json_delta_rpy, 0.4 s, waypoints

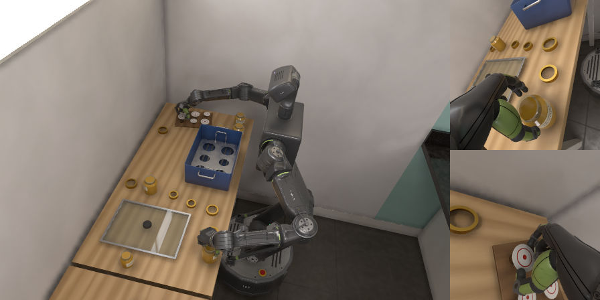R 602 -338 47, 0 -1 -100, 86 -51 0, 29, tips 16 16 108, 16 78 109, 6 44 65, -10 41 58, -22 41 52. L 213 514 89, -1 0 -100, -71 71 1, 70, tips 15 -5 124, 24 -90 125, 6 -89 125, -10 -40 66, -22 -39 60. Base. Camera 101 1281 1348, 10 -73 -68, -97 -21 9

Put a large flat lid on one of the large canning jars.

{"right": {"position": {"x": 0.0, "y": 0.3, "z": -0.1}, "grip": 0.15, "thumb": {"thumb_x": 0.2, "thumb_y": 3.1, "thumb_z": -0.4}, "index": {"index_x": 0.4, "index_y": -2.9, "index_z": -0.8}, "middle": {"middle_x": 0.0, "middle_y": 0.0, "middle_z": -0.1}, "ring": {"ring_x": -0.1, "ring_y": -0.2, "ring_z": 0.2}, "little": {"little_x": 0.3, "little_y": 0.0, "little_z": 0.0}}, "left": {"position": {"x": -0.1, "y": -0.2, "z": 0.8}, "rotation": {"roll": -0.1, "pitch": 0.1, "yaw": -0.5}, "grip": 0.34, "thumb": {"thumb_x": 0.1, "thumb_y": -14.1, "thumb_z": 0.0}, "index": {"index_x": 0.0, "index_y": 14.4, "index_z": 0.0}, "middle": {"middle_x": 0.0, "middle_y": 14.4, "middle_z": 0.1}, "ring": {"ring_x": 0.0, "ring_y": -0.1, "ring_z": -0.2}, "little": {"little_x": 0.2, "little_y": 0.0, "little_z": 0.1}}}
